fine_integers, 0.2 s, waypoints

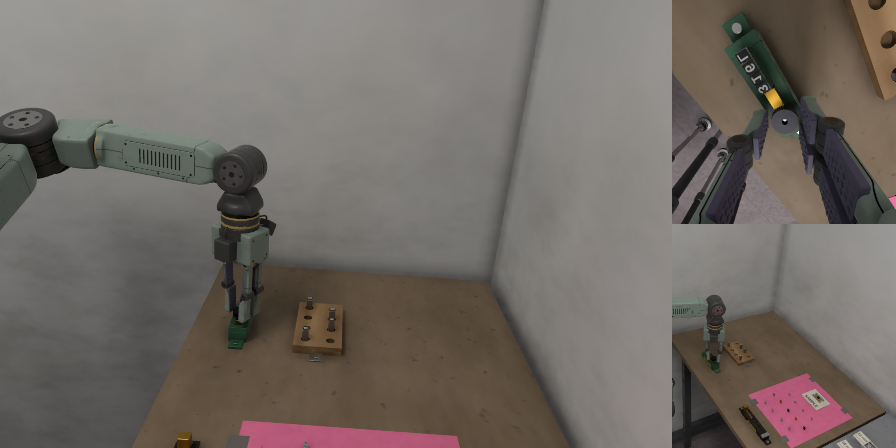R 532 348 860, 0 0 -100, 93 -36 0, 29. Base. Camera 823 -473 1355, -15 92 -36, 98 19 7
53154,34785,85990,25886,17789,21,2921,0,0,0

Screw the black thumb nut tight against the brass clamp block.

53167,34851,86009,14877,27693,20,2924,-29,-18,6
